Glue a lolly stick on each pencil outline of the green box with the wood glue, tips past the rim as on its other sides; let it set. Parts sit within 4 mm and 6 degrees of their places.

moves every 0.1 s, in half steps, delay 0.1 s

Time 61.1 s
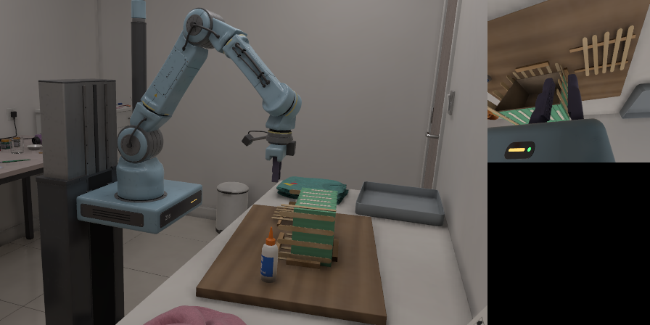C513 R525577541500600500523500597022e472478578

R508580540500502500500
R507582535
R507572525e542530503
R503562518e537528502
R500542507
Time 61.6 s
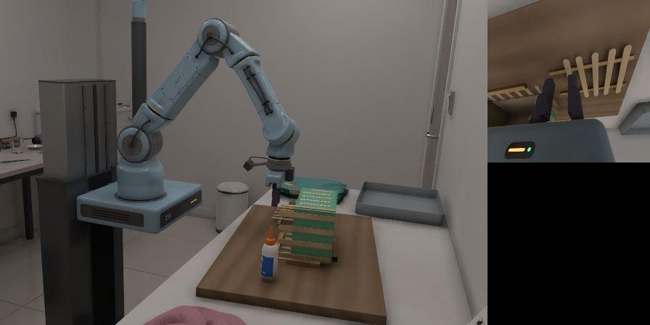C513 R527597550499600500524500597022e483485579

R500524503
R500508500
R500502500500502500500
hold
hold
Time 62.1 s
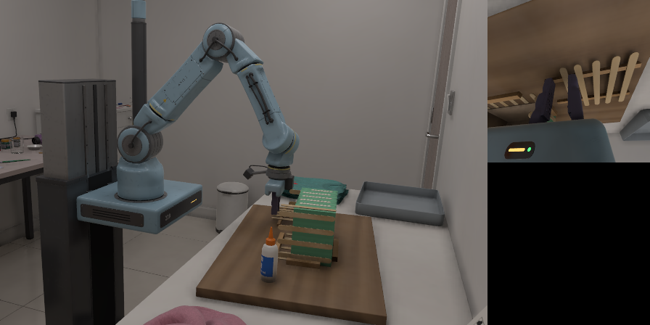C513 R526601550500600500525500597022e484487578

hold
R499506498
R499514498
R499518498500502500500
R499518498
R499514498
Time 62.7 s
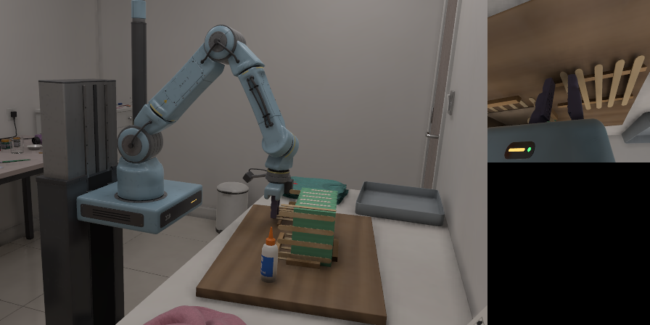C513 R526604550500600500526500597022e486488577

R500512500
hold
hold
R502500499499500498478
hold
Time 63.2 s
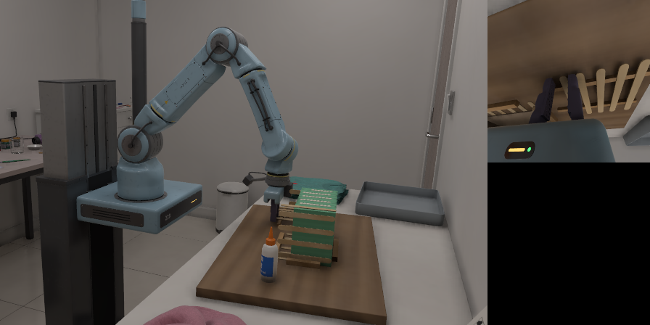C513 R526606550500600500526500597020e487489577

R500500500
hold
hold
hold
hold
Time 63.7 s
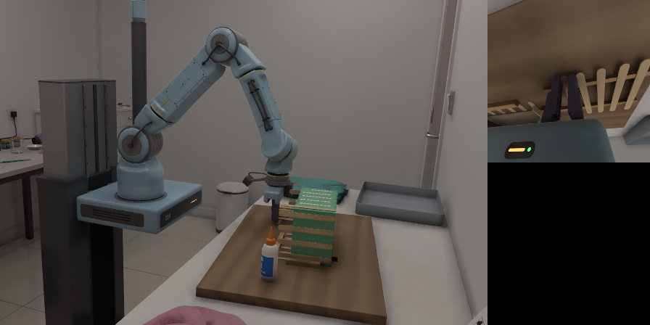C513 R526606550500600500526500597010e487489577

hold
R500492500
R499482498
R498464494
R497444487501498502500
R496424478
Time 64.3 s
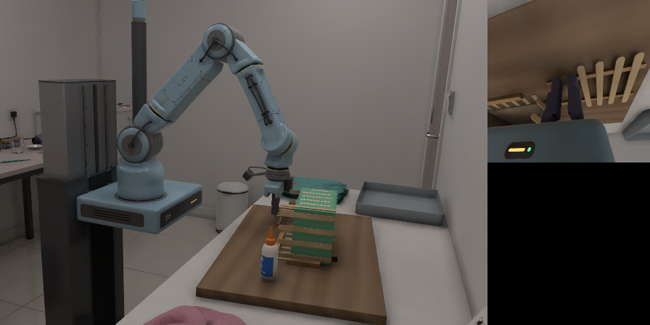C513 R526598548500600500525500597010e483485578

R494412472500498500500
R494410469500496500500
R495414466
R498430451
R500450434500498500500
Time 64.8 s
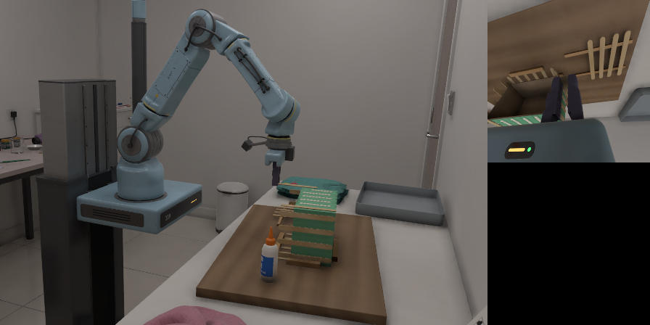C513 R524575538500600500523500597010e471477577

R505474418
R507488407
R508496406
R507500410
R506502415
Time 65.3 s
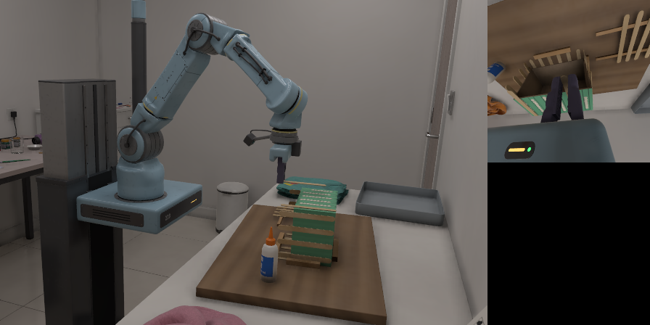C513 R526570514500600500522500597010e475483565

R506506422
R506508432
R505508441
R503506455
R501504472
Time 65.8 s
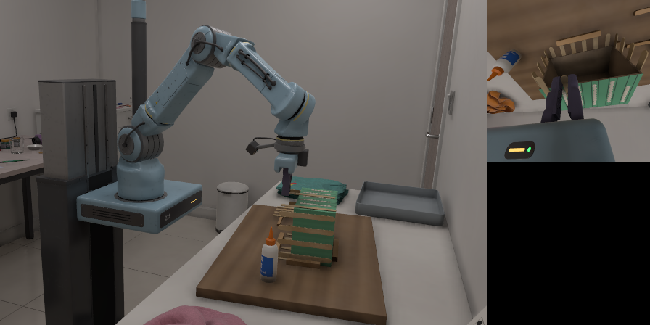C513 R528572496500600500523500597010e478492553

R500502487
R500500497
hold
hold
R500500500
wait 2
R502506499
R502512499
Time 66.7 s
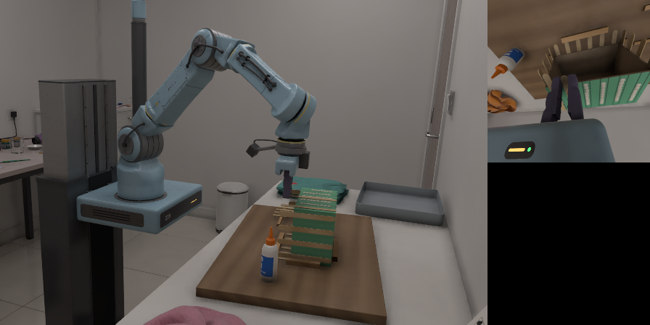C513 R528572495500600500523500597010e479492552

R502512499
R500510500502502499500
R500510500
R500508500500500500500
hold
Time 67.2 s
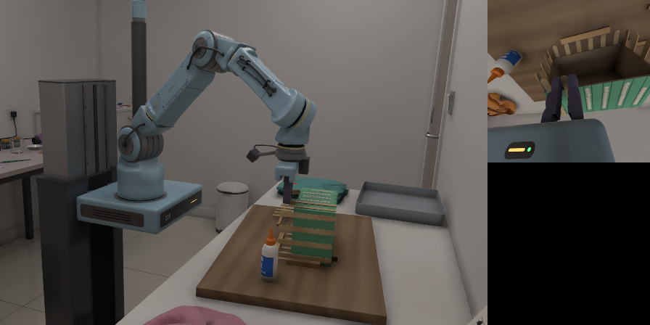C513 R528576494500600500523500597010e479494551

R500500500500500500510
R500500500500500500506
hold
hold
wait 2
R500494500
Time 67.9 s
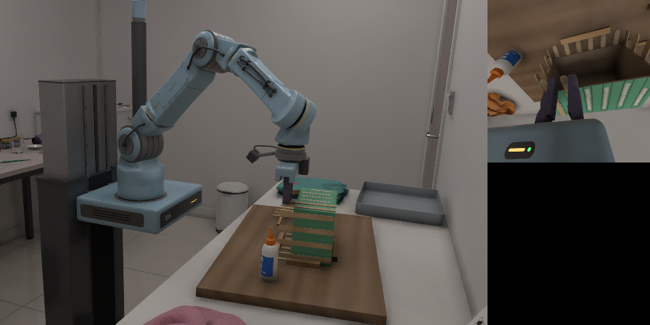C513 R528576495500600500523500597016e479494551

R500486503
R498486511
R495490524
R495492549e495474539
R494490575500500500503
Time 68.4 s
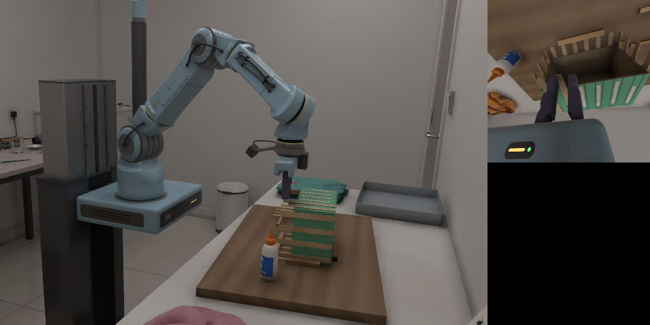C513 R527573500500600500523500597016e478490556

R493494593
R494498600500500500504
R494498605
R494498605
R495506599
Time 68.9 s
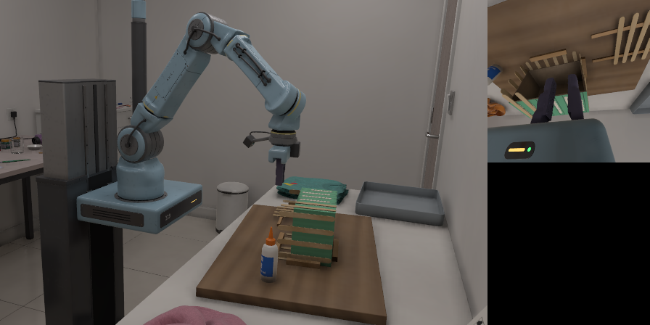C513 R525572528501600500523500597020e472479573

R497518595
R502540582501498502500
R507562568
R511578557500498500500
R512584552500496500500
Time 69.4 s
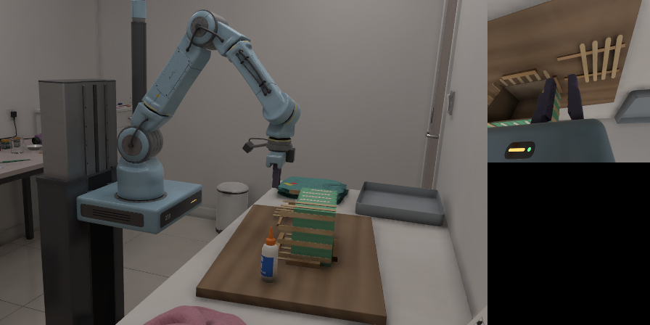C513 R526585549500600500522500598020e475480581

R509578541
R507564525
R503544513
R501524504
R500510500
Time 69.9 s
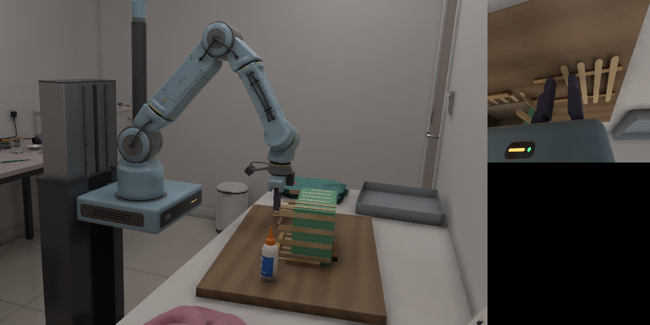C513 R528600556500600500521500598020e484485581

hold
R500500500
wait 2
R500508500
R498514501
R498518501500498500500
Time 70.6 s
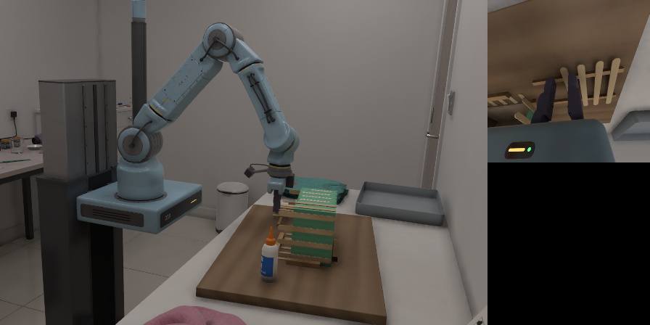C513 R528602556500600500521500598020e485487580

R500518500
R500514500
R500510500
hold
hold
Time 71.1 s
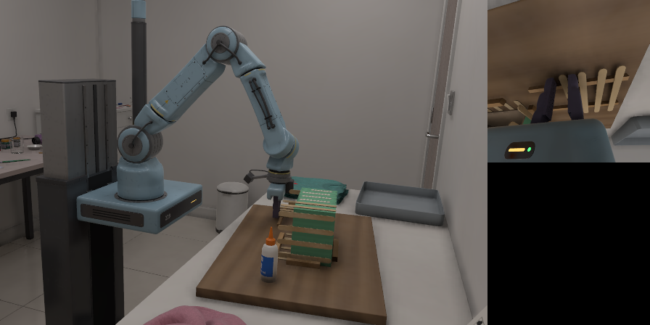C513 R528605556500600500520500598020e487489579

R500500500500500500480
hold
hold
hold
hold
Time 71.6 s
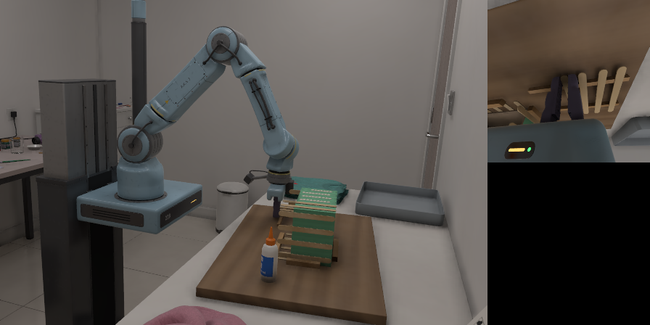C513 R528605556500600500520500598010e487489579

hold
hold
hold
R499492498
R499482496
R497462490
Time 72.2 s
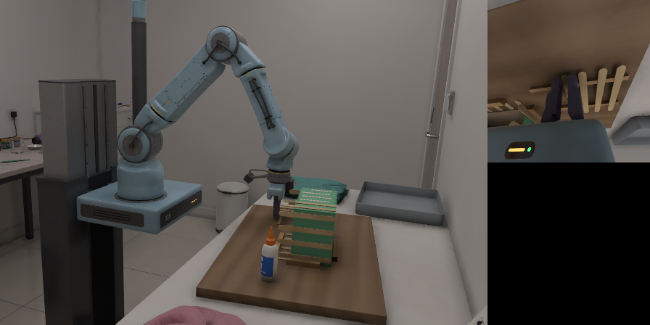C513 R527604555500600500520500598010e486488579

R496440478500502500500
R492420466
R491410459500502500500
R492408453500502500500
R493412448500502500500
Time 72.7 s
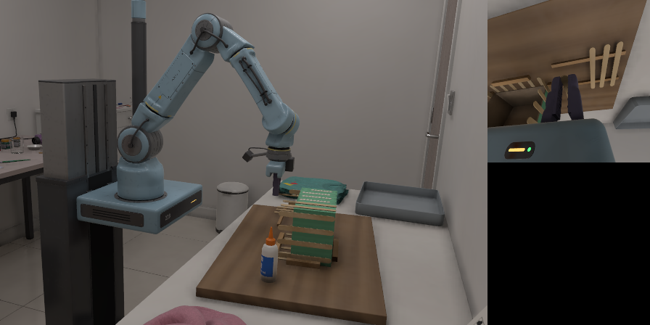C513 R525582546500600500522500598010e473479579

R497434437500502500500
R502454420e499504476
R510476407
R513490402
R512500403
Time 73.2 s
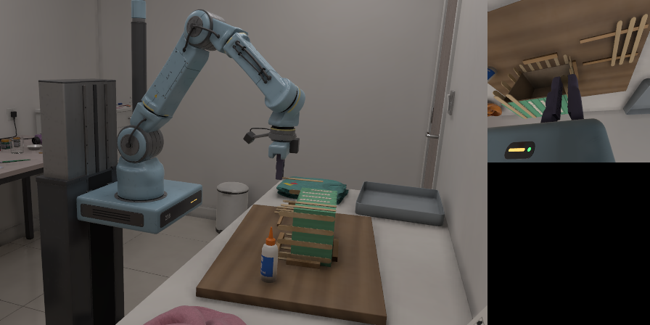C513 R526570527500600500523500597010e472479574

R511504412
R511508422
R509510430
R507508450
R504504472
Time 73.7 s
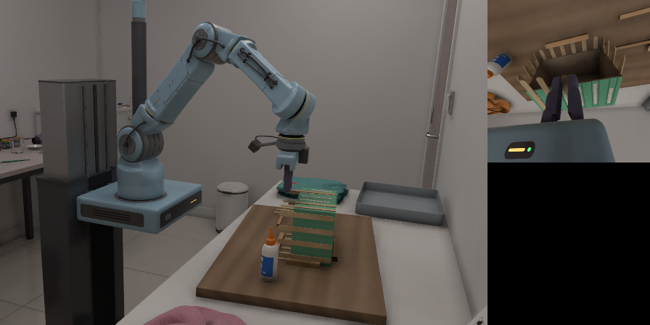C513 R529572504500600500523500597010e478488559

R502502486
hold
hold
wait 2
R500508500
R500514500
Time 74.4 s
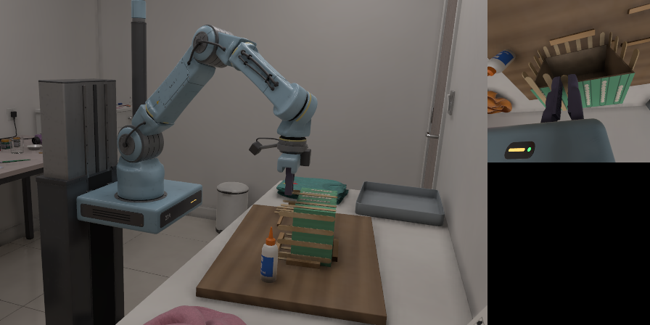C513 R529572502500600500523500597010e479490557

R500516500
R501512502
hold
R500502500500500500510
R500500500500500500506
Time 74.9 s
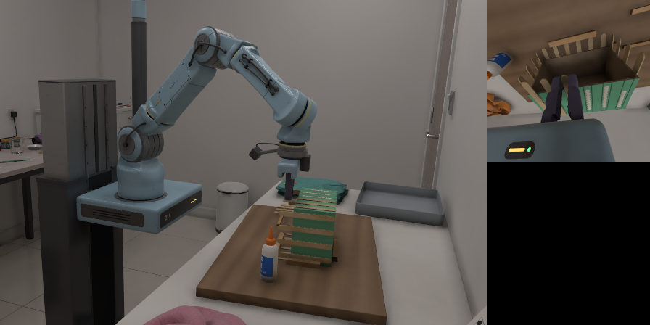C513 R529575502500600500523500597010e480491556

hold
hold
hold
hold
R498492501
R500486503
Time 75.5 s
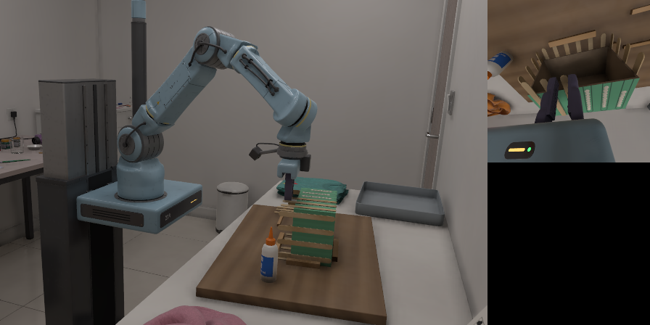C513 R529575502500600500523500597016e480491556

R498486511
R497490522500500500503
R491492547
R489492571
R491494590
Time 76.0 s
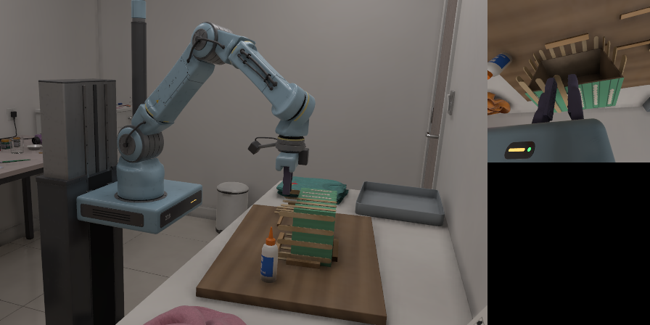C513 R528573508500600500523500597019e478487560

R490496598
R489498601
R490500603501500502503
R496514596
R500530586500500500500
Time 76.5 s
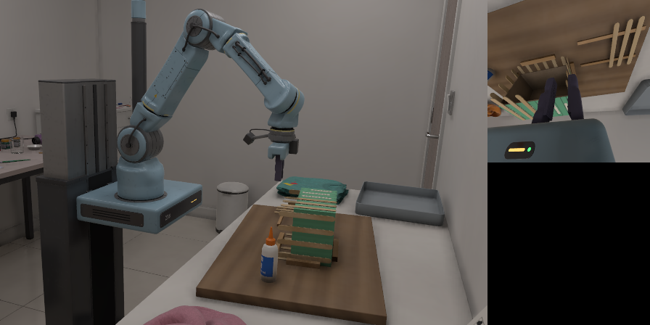C513 R525572537500600500523500597022e470477578

R507550575
R511566567
R514576562
R514574557e545528523
R511568547
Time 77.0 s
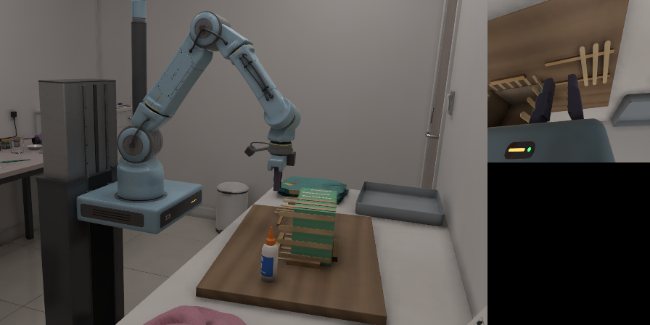C513 R528588557500600500523500597022e479481584

R507560532
R504540515
R501522504
R498510501
hold
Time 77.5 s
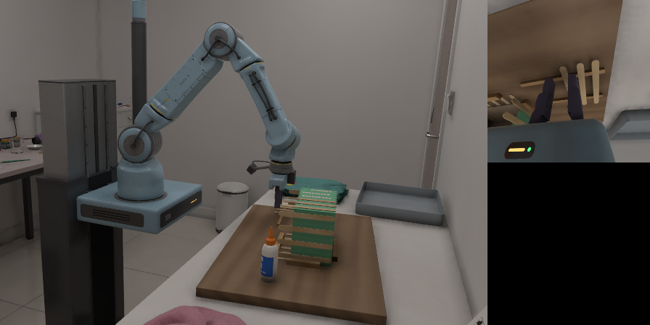C513 R529600563500600500523500597022e485486585

hold
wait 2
R502506499
R502514499
R499518498
R497518500
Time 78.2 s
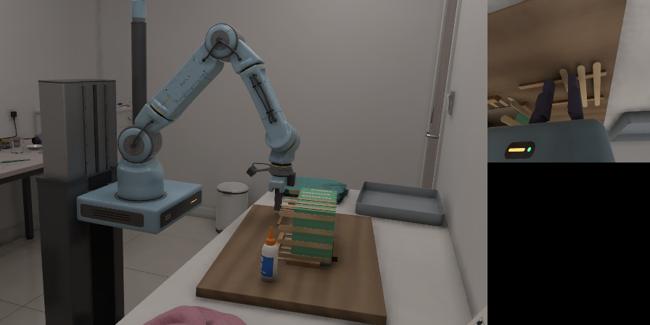C513 R529602562500600500523500597022e486487585

R500514500
R501510502
R500506500
hold
hold
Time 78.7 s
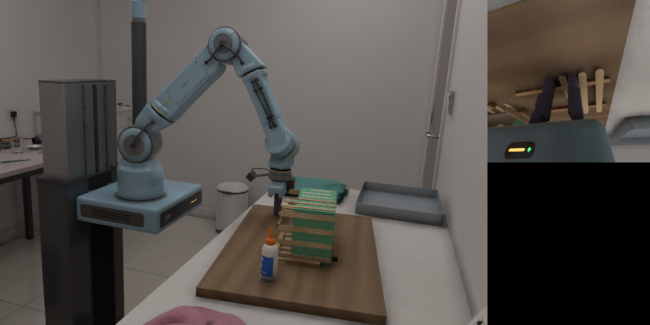C513 R529605562500600500523500597022e488488584

R500500500500500500478
hold
hold
hold
hold
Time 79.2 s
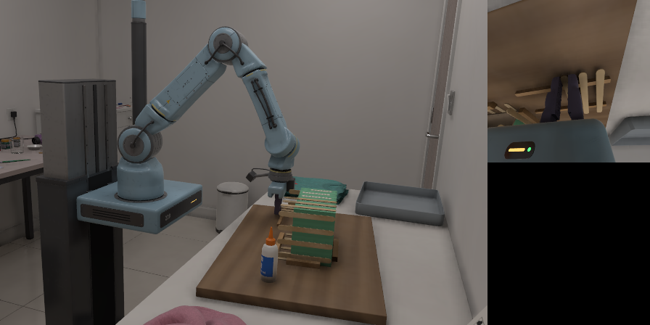C513 R529606562500600500523500597011e488489584

hold
hold
hold
R500492500
R500482497
R497464487
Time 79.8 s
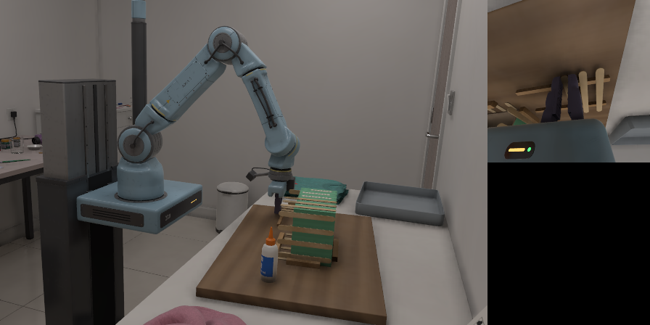C513 R529604562500600500523500597010e487488584

R493446475
R491430462
R488420451
R487416447
R488418444
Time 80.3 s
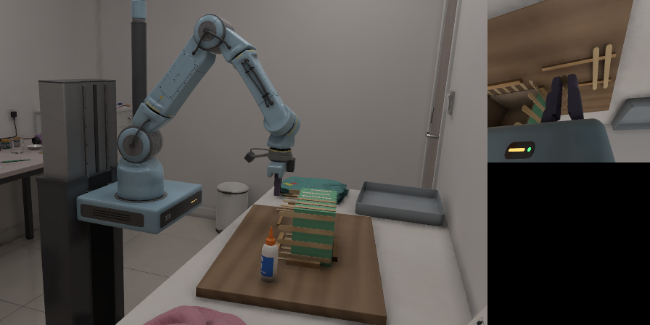C513 R526584551500600500523500597010e475479582

R494428436
R501444429
R508466418
R512480408
R515494408
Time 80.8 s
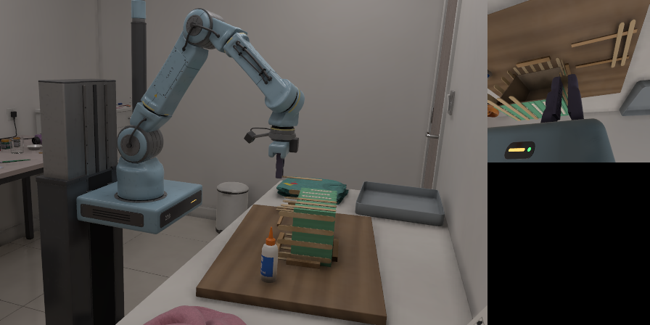C513 R527571530500600500523500597010e472479573

R516502415
R515506423
R513510435
R509508453
R505504471
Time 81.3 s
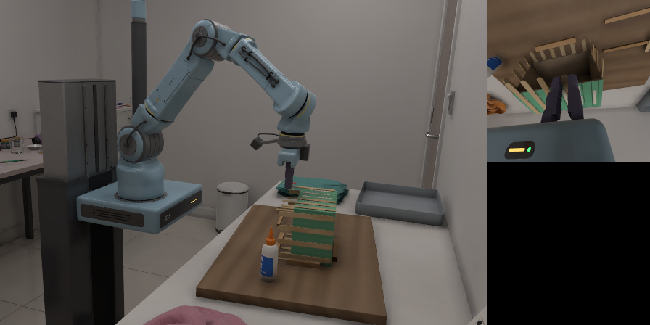C513 R531572511500600500523500597010e478487562

R502502486
hold
hold
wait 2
R500508500
R500516500
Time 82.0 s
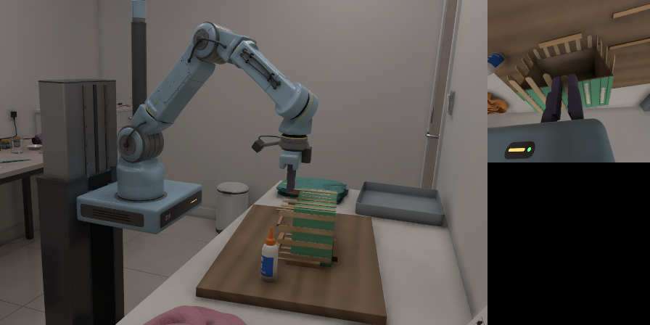C513 R531572509500600500523500597010e479488561

R500516500
R498512501
hold
R500502500500500500510
R502500499500500500506
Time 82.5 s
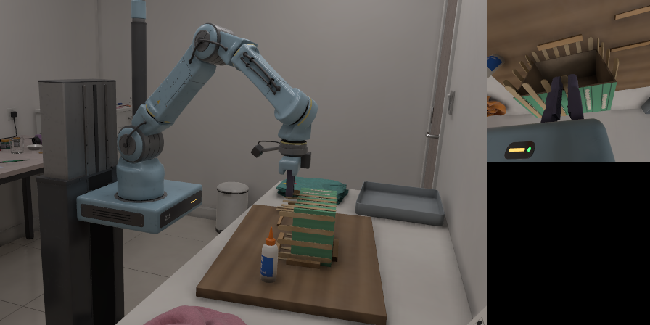C513 R531575509500600500523500597010e479489560

hold
R500500500
hold
hold
R500494500
R500486503
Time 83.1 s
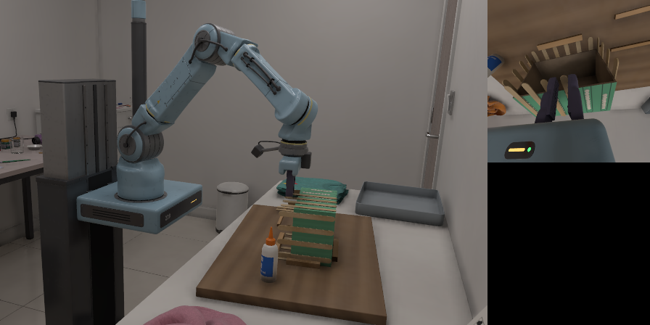C513 R531575509500600500523500597016e479489560

R497486510
R494490522500500500503
R491490544
R488490570
R487494588e481466557
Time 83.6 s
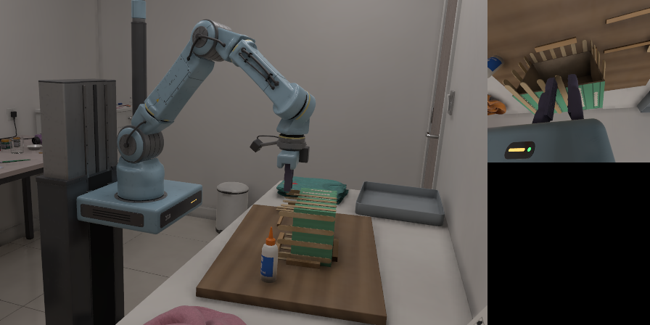C513 R529572517500600500523500597019e475483567

R487498595
R488502597
R487506595500500500503
R497522588500502500500
R506540584
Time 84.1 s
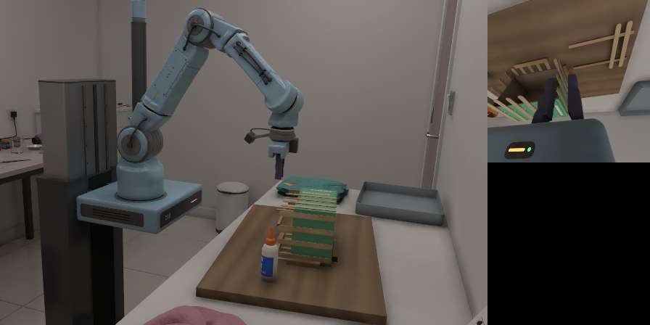C513 R526572540501600500523500597022e471477579

R513556576501502502500
R513566570
R517568568500504500500
R514566565
R510560550
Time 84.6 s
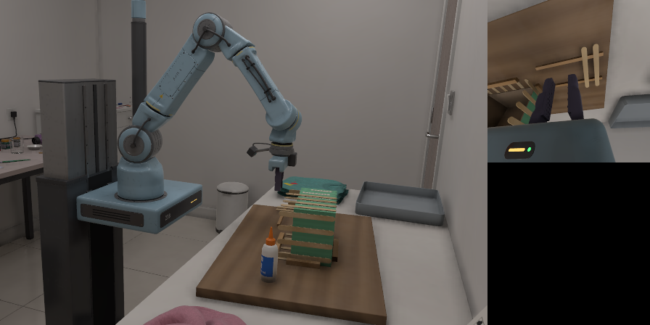C513 R530590563500600500526500597022e480481588

R507554532
R504536515500502500500
R501520504
R500510500
R500504500
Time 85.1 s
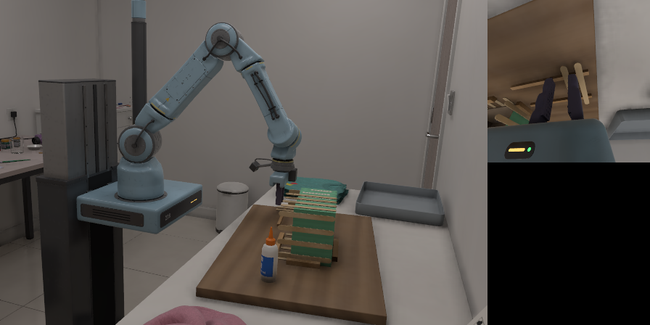C513 R531600569500600500527500596022e485486589

hold
hold
hold
R499506498
R499514498
R500518500
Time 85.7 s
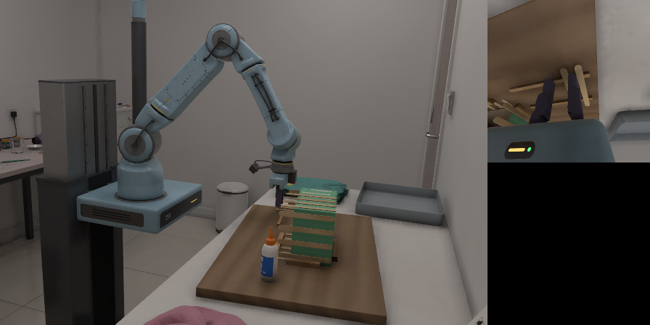C513 R531601569500600500527500596022e486486589

R500518500
R500514500
R500510500
R500506500
hold
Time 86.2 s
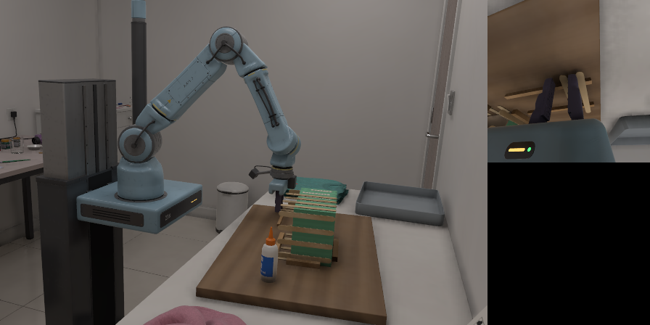C513 R531605569500600500527500596022e488488588

hold
R500500500500500500478
hold
hold
hold
hold
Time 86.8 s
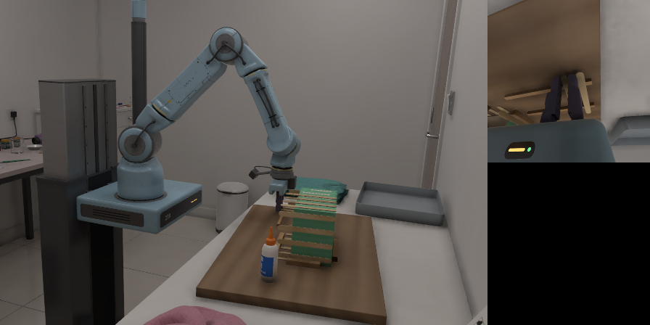C513 R531605569500600500527500596010e488488588

hold
hold
hold
R500494500
R499484496
R496466485
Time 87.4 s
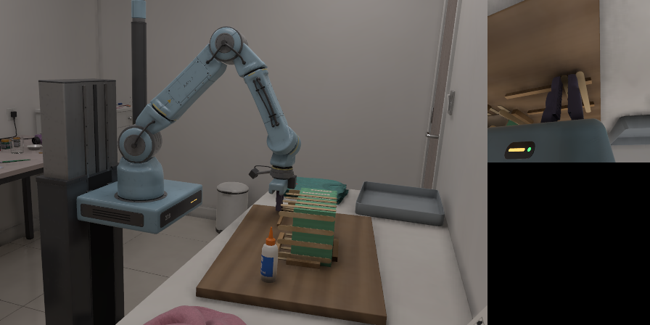C513 R531604569500600500527500596010e487487588

R493450475500498500500
R491438459
R489430446500498500500
R485426441500498500500
R486424438500496500500
